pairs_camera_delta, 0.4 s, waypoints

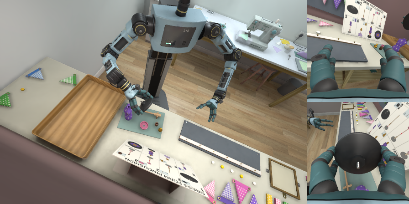R -50 15 779, 65 67 35, -46 72 -52, 98, tips 19 -56 132, 19 58 132, -19 58 132, -19 -57 133. L 380 87 1005, -65 67 -36, -69 -72 -10, 112, tips 19 66 131, 19 -66 131, -19 -66 131, -19 66 131. Base. Camera 937, 16 -51 -85

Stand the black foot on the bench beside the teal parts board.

R: position x=+110 y=+31 z=+74 rotation rx=+12.6 ry=-17.7 rz=+15.1 grip=-15 thumb thumb_x=-1 thumb_y=+35 thumb_z=+0 index index_x=+2 index_y=-56 index_z=-6 middle middle_x=+2 middle_y=-58 middle_z=-6 ring ring_x=+2 ring_y=+53 ring_z=-5 | L: position x=+1 y=+0 z=+0 rotation rx=-0.1 ry=+0.0 rz=+0.0 | base forward=+0 left=+0 turn_left=+0.0
